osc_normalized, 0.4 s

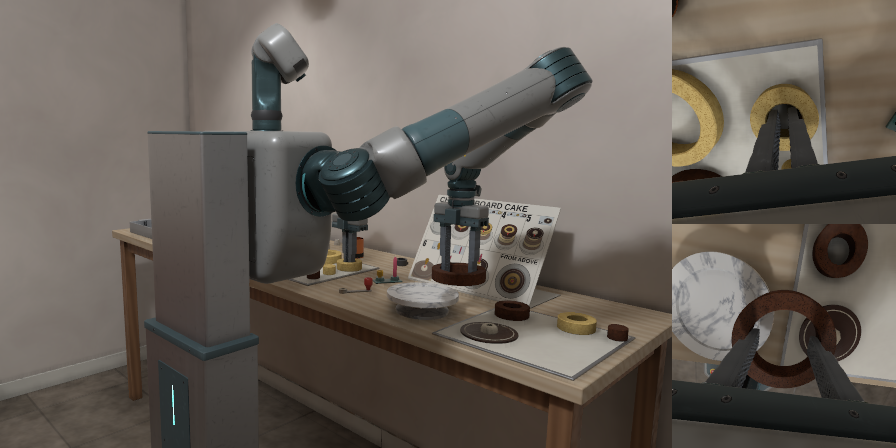R 494 -195 134, 0 -1 -100, 0 -100 1, 66. L 672 362 27, 0 0 -100, 0 -100 0, 12. Base. Camera -660 -952 475, 68 71 -17, 72 -69 1

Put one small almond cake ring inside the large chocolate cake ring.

[0.010, 0.171, -0.023, 0.000, 0.000, 0.000, -0.06, 0.002, 0.004, -0.003, 0.000, 0.000, 0.000, 0.81, 0.000, 0.000, 0.000]
